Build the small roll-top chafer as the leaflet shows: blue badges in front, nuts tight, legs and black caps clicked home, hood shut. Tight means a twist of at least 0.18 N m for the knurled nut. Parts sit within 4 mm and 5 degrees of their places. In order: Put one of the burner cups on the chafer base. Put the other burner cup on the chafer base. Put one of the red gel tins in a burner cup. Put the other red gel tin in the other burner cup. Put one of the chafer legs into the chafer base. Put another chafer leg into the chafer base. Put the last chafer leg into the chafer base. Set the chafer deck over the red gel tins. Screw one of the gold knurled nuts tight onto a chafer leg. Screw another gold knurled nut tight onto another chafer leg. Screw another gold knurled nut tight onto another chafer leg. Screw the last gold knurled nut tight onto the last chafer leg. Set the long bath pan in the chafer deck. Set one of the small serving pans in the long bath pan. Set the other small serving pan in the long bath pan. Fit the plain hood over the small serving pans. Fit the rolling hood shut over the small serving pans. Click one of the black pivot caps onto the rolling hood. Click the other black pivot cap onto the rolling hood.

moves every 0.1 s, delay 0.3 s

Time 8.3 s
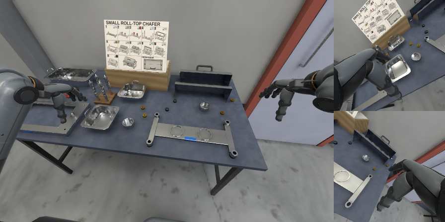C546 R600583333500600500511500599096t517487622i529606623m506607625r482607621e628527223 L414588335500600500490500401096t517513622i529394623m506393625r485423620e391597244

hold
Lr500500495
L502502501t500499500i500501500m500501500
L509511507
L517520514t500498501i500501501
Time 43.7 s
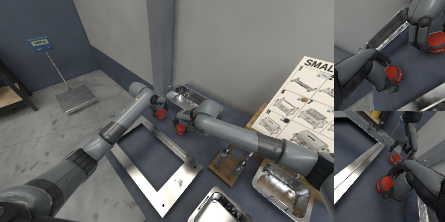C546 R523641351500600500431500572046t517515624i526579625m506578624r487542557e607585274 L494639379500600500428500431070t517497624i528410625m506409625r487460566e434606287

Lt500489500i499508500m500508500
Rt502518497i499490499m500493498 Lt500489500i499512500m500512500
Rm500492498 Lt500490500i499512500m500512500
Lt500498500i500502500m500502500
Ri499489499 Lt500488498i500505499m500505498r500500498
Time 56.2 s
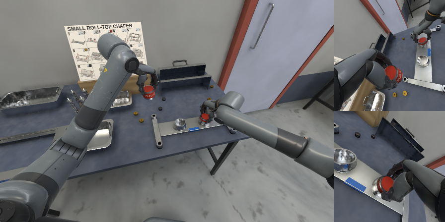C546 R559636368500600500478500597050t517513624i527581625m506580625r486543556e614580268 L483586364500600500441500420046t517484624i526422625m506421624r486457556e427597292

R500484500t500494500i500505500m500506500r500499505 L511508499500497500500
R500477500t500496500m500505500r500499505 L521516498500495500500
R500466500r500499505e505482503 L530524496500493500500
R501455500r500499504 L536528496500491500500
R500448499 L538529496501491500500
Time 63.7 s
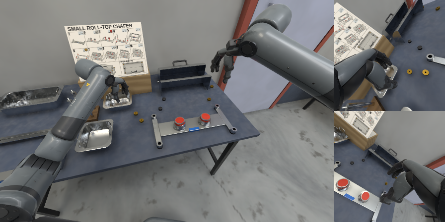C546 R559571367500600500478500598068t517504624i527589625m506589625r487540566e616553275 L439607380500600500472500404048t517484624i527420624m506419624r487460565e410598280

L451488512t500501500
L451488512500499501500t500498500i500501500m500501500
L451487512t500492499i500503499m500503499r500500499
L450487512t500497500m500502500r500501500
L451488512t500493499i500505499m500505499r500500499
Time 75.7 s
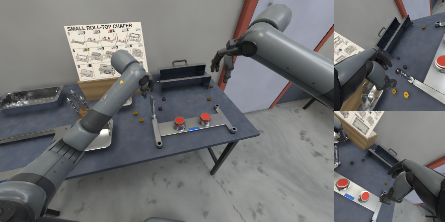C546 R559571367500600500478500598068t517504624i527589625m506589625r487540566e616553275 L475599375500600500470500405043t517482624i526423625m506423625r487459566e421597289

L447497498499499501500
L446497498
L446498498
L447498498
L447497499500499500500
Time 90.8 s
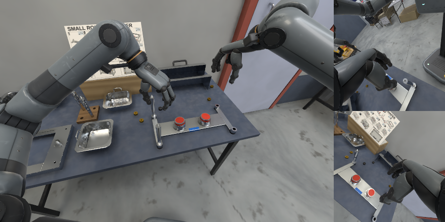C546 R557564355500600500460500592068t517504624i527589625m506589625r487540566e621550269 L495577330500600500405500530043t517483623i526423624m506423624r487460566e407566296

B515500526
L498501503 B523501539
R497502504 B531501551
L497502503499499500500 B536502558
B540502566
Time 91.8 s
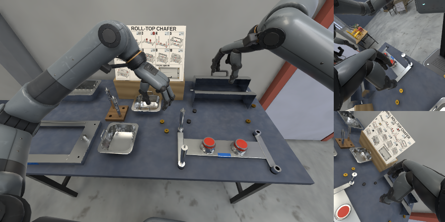C546 R557564355500600500460500592068t517504624i527589625m506589625r487540566e621550269 L495576330500600500404500529044t517483623i526423624m506423624r487460566e406566296

B538503560
B533502551
B525501539
B518501528
R502498496 L502498497 B511501517
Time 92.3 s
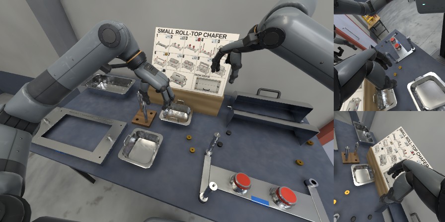C546 R557564355501600500460501592068t517504624i527589625m506589625r487540566e621550269 L495577329500600499404500529044t517483623i526423624m506423624r487460566e407566296

R502498496 L502498497 B504501508
B500501513
B499501526
R498500500 L498500500 B499501533
B500501522
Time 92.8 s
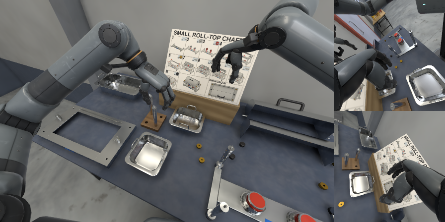C546 R557564355500600500460500592068t517504624i527589625m506589625r487540566e621550269 L495577330500600499404500529044t517483623i526423624m506423624r487460566e406566296

R499500501 L499501501
hold
hold
hold
hold
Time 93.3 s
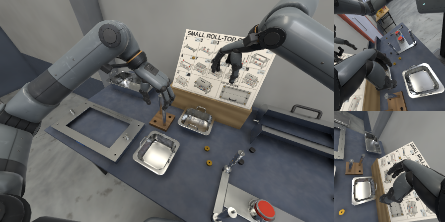C546 R557564355501600500460500592068t517504624i527589625m506589625r487540566e621550269 L495577330500600499404500529044t517483623i526423624m506423624r487460566e407566296

hold
hold
hold
L500504512500494500500 B500500500
L498508525500488500500
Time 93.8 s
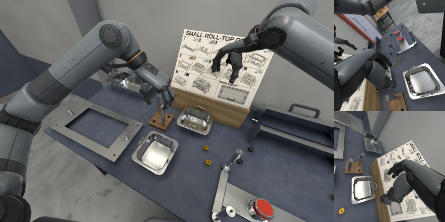C546 R557564355501600500460500592068t517504624i527589625m506589625r487540566e621550269 L495577330500600500404500529044t517483623i526423624m506423624r487460566e407566296

L498511532500486500500
L498511534501484500500
L499511534501484500500
L499511534501484500500
L498511534501484500500
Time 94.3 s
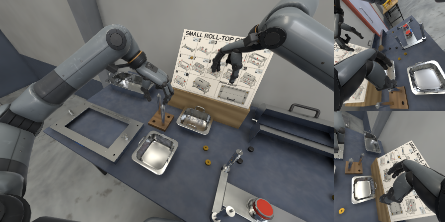C546 R557564355501600500460500592068t517504624i527589625m506589625r487540566e621550269 L495580341500600499401500512044t517483623i526423624m506423624r487460566e408567297

L498511535501483500500
L498511535501483500500
L499511534502484500500
L499511534502484500500
L499511534501484500500
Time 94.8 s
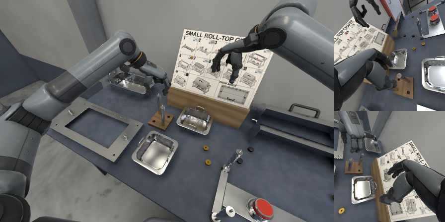C546 R557564355501600500460500592068t517504624i527589625m506589625r487540566e621550269 L494587360500600499402500480044t517483623i526423624m506423624r487460566e411568299

L499512534501484500500
L499515532501485500500
L499520521501489500500e506502503
L500522509502495501500e501505499
L499515503
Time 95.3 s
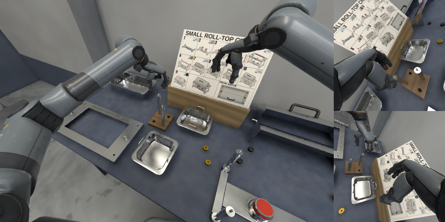C546 R557564355501600500460500592068t517504624i527589625m506589625r487540566e621550269 L493594381500600499414500449044t517483623i526423624m506423624r487460566e418569303

L500506501
L500502500
L500501500
hold
hold
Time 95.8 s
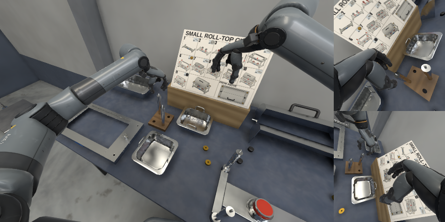C546 R557564355500600500460500592068t517504624i527589625m506589625r487540566e621550269 L493601383500600500416500446044t517483623i526423624m506423624r487460566e419571303

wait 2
L501508496500499499500
L502517493
L500520495t500495500i500502500m500502500
L500520498t500499500m500501500
L500520500t500496500m500502500
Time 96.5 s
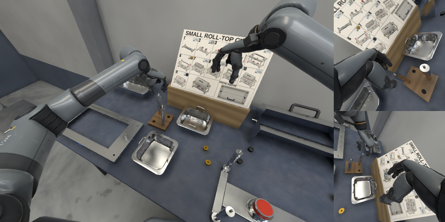C546 R557564355500600500460500592068t517504624i527589625m506589625r487540566e621550269 L493604382500600500417500445044t517483623i526423624m506423624r487460566e418572302

L500518500t500501500m500500501
L501510499
hold
L500500500m500500499
Lt500498500i500502500m500504499
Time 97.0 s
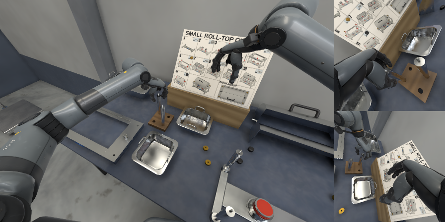C546 R557564355500600500460500592068t517504624i527589625m506589625r487540566e621550269 L493614381500600500417500445039t517480623i526425624m506425625r487460566e418577300

Lt500492500i499508500m500510499
Lt500489500i499511500m500512500
Lt500489500i499511500m500511500
Lt500490500i499510500m500505500
Lt500498500i500505500m500499500
Lt500497499i500502499m500503499
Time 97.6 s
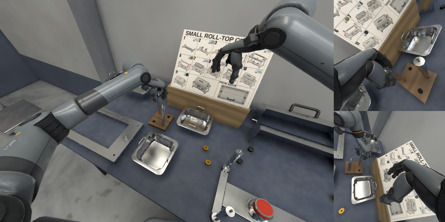C546 R557564355500600500460500592068t517504624i527589625m506589625r487540566e621550269 L493614382500600500417501445022t517473623i525434625m506435624r487460566e418577300

Lt502486495i500506497m500509496r500500498
Lt502479492i499509496m500512495r500500497
Lt502480493m500510496
Li499510497m500511496r500500497
Lr500500497
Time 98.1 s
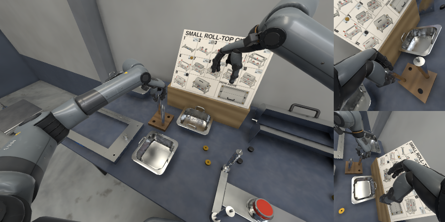C546 R557564355500600500460500592068t517504624i527589625m506589625r487540566e621550269 L493614382500600500417500445015t517470623i525438624m506438624r487460565e418577300

hold
Lr500500497
hold
hold
L499499499r500499498
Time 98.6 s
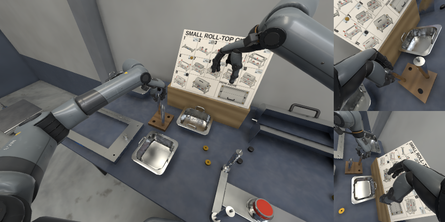C546 R557564355500600500460500592068t517504624i527589625m506589625r487540566e621550269 L493614382500600500417501445014t517469623i525439624m506438624r487460561e418577300

hold
hold
Lr500499499
hold
R493504500t500501500m500499500 L500492500
R481511501500498500500t501507500i500497500m500496499r500500499 L500479500
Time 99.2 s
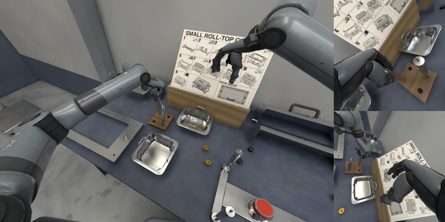C546 R557564355500600500460500592068t517504624i527589625m506589625r487540566e621550269 L493614381500600500417501445014t517469623i525439624m506438624r487458557e417577300

R469517502500497500500t500504500i500496500m500497500r500500501 L491473497499497500500
R460521503500497500500t500507500i500496500m500496500r500500499 L475475491499491500500t502479493i499510497r500499500
R456524503500496500500t500500499i500499500m500498500r500500501 L462480486500487500500t502477492i499512496m500513495
R455524503500496500500t500503500i500498500m500498500 L456482484500485500500t503474490i499513495m500514494
R456524503501496500500t500511499i499493500m500494499r500500498 L454483484500484500500t503473489i499514495m500515493
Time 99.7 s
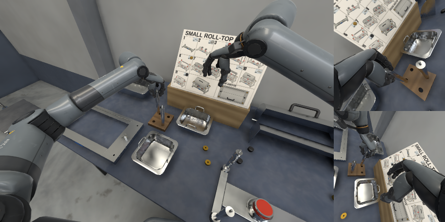C546 R544571356500600500457501590060t517509624i527586625m506586625r487540566e616554275 L488605380500600500420500439014t517469623i525439624m506438625r486458557e412574298

R456525503501496500500t500502500i500496500m500497500r500500501 L454483484499483500500e466485471
R457525503500496501500t500507500i500497500m500496500r500500499 L455483483499483500500e468483469
R457525503500497501500t500498501i500499500m500499501r500500501 L455483484500484500500e472481469
R456525503501497500500t500499500m500500501 L454483484500484500500
R457526503501496500500t500505500i500496500m500497500 L453483483499484500500
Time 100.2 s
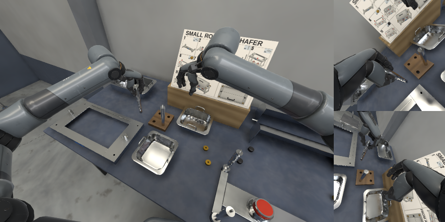C546 R520585358500600499450501586048t517516623i527581625m506580624r487540566e604561286 L463595371500600500443500418014t517469623i525439624m506438625r486457557e394567283

R466527503t500501500i500498500m500497500 L457485485499485500500
R482528502500498501500t500503499i500498499m500497499e489510503 L466487488499488500500
R494523501t500498500i500499500m500499500 L477491492500491500500
R500512500 L489495496
R501505499 L497498498
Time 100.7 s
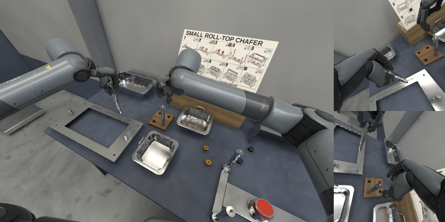C546 R501598359501600500445501584042t517519624i526578625m506577625r487540566e592566293 L442587363500600500466500406014t517469623i525439624m506438625r486457557e384557268

hold
R500500500 L499500500499499500500
hold
L501499500500500500500
hold
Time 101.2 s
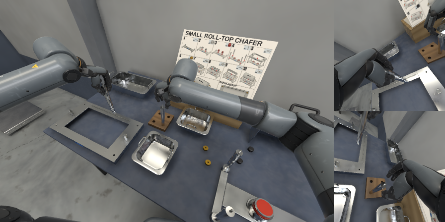C546 R500603359500600500445500583043t517517624i526577625m506577625r487540566e591569292 L437586361500600500472500404014t517469623i525439624m506438625r486457557e382552262

R500501500
R498509500
R497518500501501500500i500499500m500499500
R498521501
R500521500t500501500
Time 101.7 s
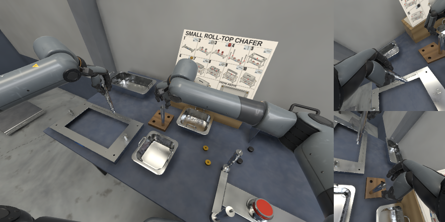C546 R500605359500600500445500583043t517517624i526577625m506577625r487540566e591570292 L437586361500600500472500404014t517469623i525439624m506438625r486457557e382552262

R500519500i500499500
R500518500
R500511500
hold
R500500499
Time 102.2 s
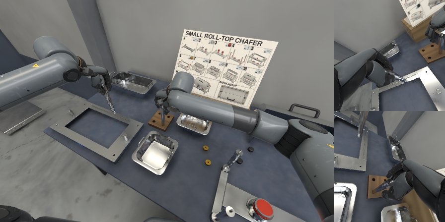C546 R499616359500600500445500584041t517518624i526575625m506576625r487540566e590575291 L437586361500600500472500404014t517469623i525439624m506438625r486457557e382552262

Rt500503500i500497500m500497500
Rt500508500i499491500m500491500
Rt500512500i499488500m500488500
Rt500512500i499487500m500488500
Rt500511500i499494500m500494500
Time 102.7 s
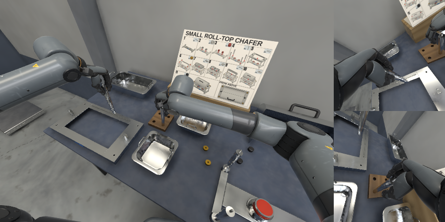C546 R499617359500600501445499584035t517521624i526572625m506572625r487540566e590576291 L437586361500600500472500404014t517469623i525439624m506438625r486457557e382552262

Rt500499500m500494500
Rt501506498i500495498m500497498
Rt502517494i499489496m500492496r500500498
Rt503528489i499486495m500490494r500500497
Rt503526490m500489495
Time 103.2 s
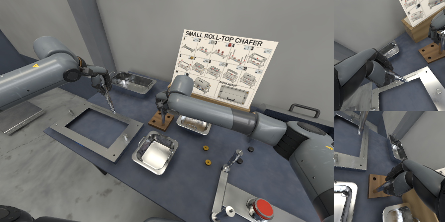C546 R499617359500600501445499584017t517528624i525563625m506562625r487540566e590576291 L437586361500600500472500404014t517469623i525439624m506438625r486457557e382552263

Rt503526490i499485495m500488495r500500497
Rr500500497
Rt503526490r500500497
Rt503527489i499484494m500487494r500500497
hold
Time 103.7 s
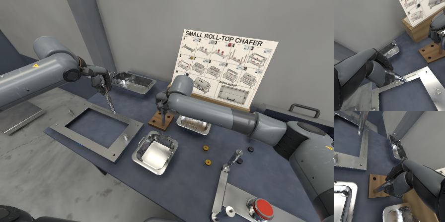C546 R499617359500600501445499584014t517531623i525561625m506561624r487540562e590576291 L437586361500600500472500404014t517469623i525439624m506438625r486457557e382552262

Rt504528489r500501497
Rm500486494
R501499500
Rr500501499
hold
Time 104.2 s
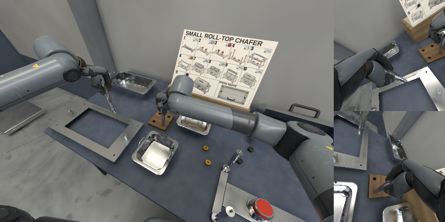C546 R499617359500600501445499584013t517531623i525561625m506561624r487541557e590576290 L437586361500600500472500404014t517469623i525439624m506438625r486457557e382552262

hold
R500486499 L514493500500503500500
R503473499 L529485501500506500500
R515468499499501500500 L540480502500509500500
R528468498499502500500e520483495 L546477502500510500500
R536468497500503499500e525482491 L548476502500510501500
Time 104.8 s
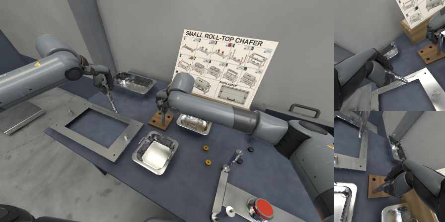C546 R500613359500600501445499584013t517531623i525561625m506561625r487542557e591575291 L442584361500600500469500405014t517469623i525439624m506438625r486457557e383553264

R539468496500503500500e526483488 L548476502501510500500
R540467496500503500500 L548476502501511500500
R540467496500503500500 L546477502500510500500
R540468497500503500500 L541479502500509500500
R540469497499504500500 L533483501500507499500
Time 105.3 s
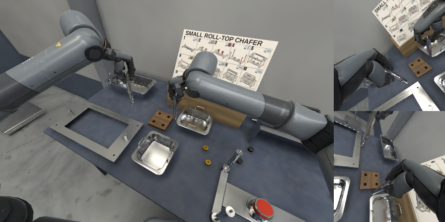C546 R519594358500600500450499587013t517531623i525561625m506561625r487542557e604564285 L469570363500600500449500414014t517469623i525439624m506438625r486457557e395558286

R540468496499504499500 L518490500500504499500
R539467496500503499500 Lt503474490m500515492
R538468496500503500500
R538469497500503500500
R534473497499503500500e512484485
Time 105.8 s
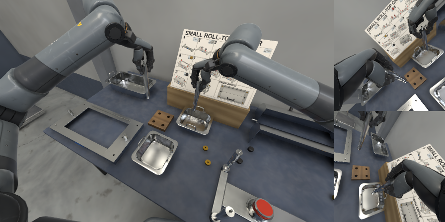C546 R541576356500600500456500590013t517531623i525561625m506561625r487542557e615556276 L483563363500600500441500420014t517469623i525439624m506438625r486457557e404557296

R527478498499502500500 L501500500
R516487499500501499500
hold
hold
hold
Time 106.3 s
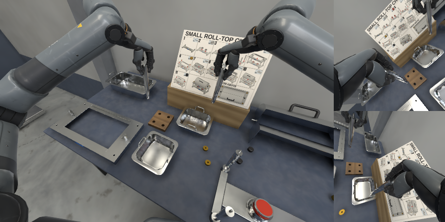C546 R557564355500600500460500591013t517531623i525561625m506561625r487542557e621550269 L483564364500600500441500420014t517469623i525439624m506438624r486457557e404557296

hold
hold
B500500498
B500500493
B500500485
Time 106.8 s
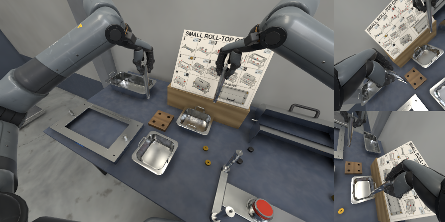C546 R557564355500600500460500592013t517531623i525561625m506561625r487542557e621550269 L483564364500600500441500420014t517469623i525439624m506438624r486457557e404557296

B500500477
R502499499 L502499499 B500500469
B500500463
L502499500 B500500457
R501500499 B500500451
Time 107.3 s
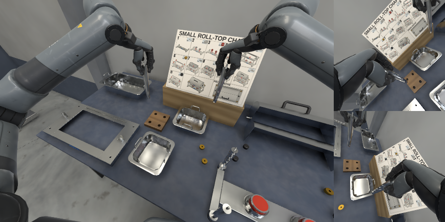C546 R557564355501600500460500592013t517531623i525561625m506561625r487542557e621550269 L483564363501600500441500419014t517469623i525439624m506438624r486457557e404557296

B500500444
L501499499 B500500440
B500500435
R501499499500501500500 B500500430
B500500426
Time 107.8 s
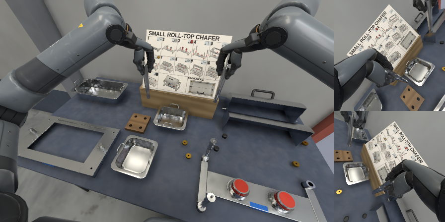C546 R558564355500600500460500592013t517531623i525561625m506561625r487542557e621550268 L483564364500600500441500420014t517469623i525439624m506438624r486457557e404557296

B500500423
B500500420
L501499499 B500500418
B500500417
B500500418
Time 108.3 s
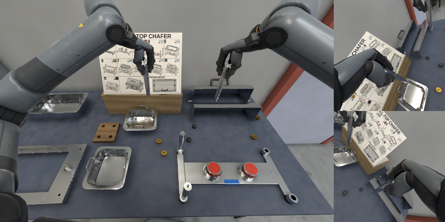C546 R558564355500600500461500592013t517531623i525561625m506561625r487542557e621550268 L483564364500600500441500420014t517469623i525439624m506438624r486457557e404557296

B500500418
B500500418
B500500420
B500500423
B500500426
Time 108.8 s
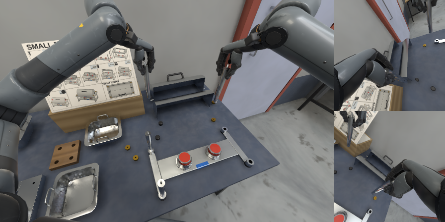C546 R558564355500600500460500592013t517531623i525561625m506561625r487542557e621550268 L483564364500600500441500420014t517469623i525439624m506438624r486457557e405557296

B500500428
B500500434
B500500439
L499500500 B500500444
L498500500 B500500449
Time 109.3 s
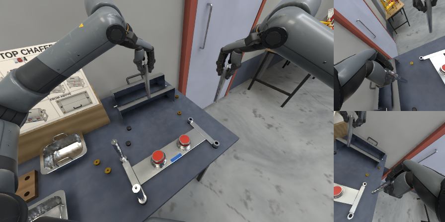C546 R558564355500600500460500592013t517531623i525561625m506561625r487542557e621550268 L483564364500600500441500420014t517469623i525439624m506438624r486457557e404557296

B500500457
R499500500 L499499499 B500500464
R498500500 B500500470
B500500477
B500500484
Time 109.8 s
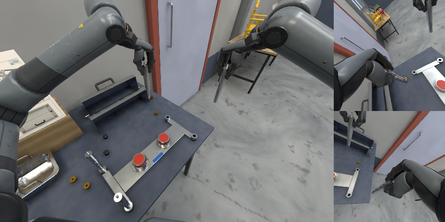C546 R558564355500600500460500592013t517531623i525561625m506561625r487542557e621550268 L483564364500600500441500420014t517469623i525439624m506438624r486457557e404557296

R498499500500499500500 L498500499 B500500492
hold
L499499500
hold
hold
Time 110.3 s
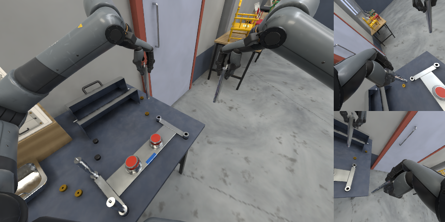C546 R557564355500600500460500592013t517531623i525561625m506561625r487542557e621550269 L483564363500600500441500419014t517469623i525439624m506438624r486457557e404557296

hold
R491512496 L504512503500495500500
R481526493500501500500 L508526507500489500500
R474536492 L511535510500486500500
R470541491500501500500 L513539512501484500500
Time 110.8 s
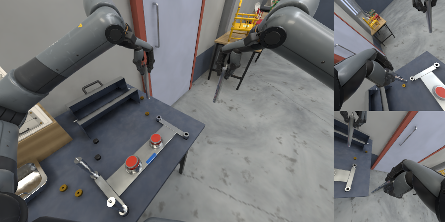C546 R555566355500600500460500592013t517531623i525561625m506561625r487542557e621551269 L483566364500600500443500418014t517469623i525439624m506438624r486457557e404558296

R470542490500501500500 L514540512501483500500
R470542489 L514540511501484500500
R470543489500501501500 L513541510501484501500
R473543490 L512541510501485501500
R482538493500501500500 L508536507501490500500
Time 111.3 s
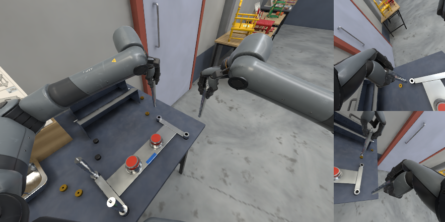C546 R540588349500600500461500592013t517531623i525561625m506561625r487542557e618561271 L490587371500600500470500405014t517469623i525439624m506438624r486457557e411567299

R491532497 L504529502t502474491e504510499
R497519499 L501517499500499500500
R498507498 L499507499
R500501499
hold
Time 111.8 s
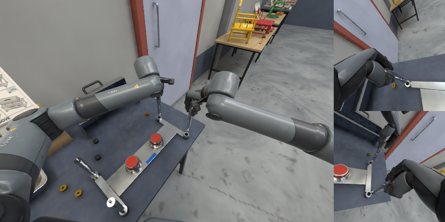C546 R531607346500600500463500593013t517531623i525561625m506561625r487542557e615571272 L494605374500600500486500401014t516469623i525440624m506439624r486457557e416574300

hold
hold
L498504497
L497509495
L498510496
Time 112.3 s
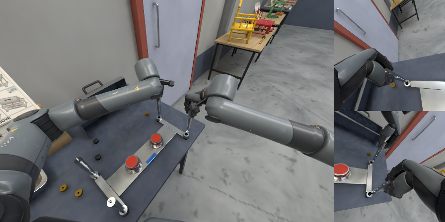C546 R531607346500600500463500593013t517531623i525561625m506561625r487542557e615571272 L494605374500600500486500401014t516470624i525440624m506439624r486457557e416574300

L500508498
Lt503473489m500514493
L500501500
hold
hold
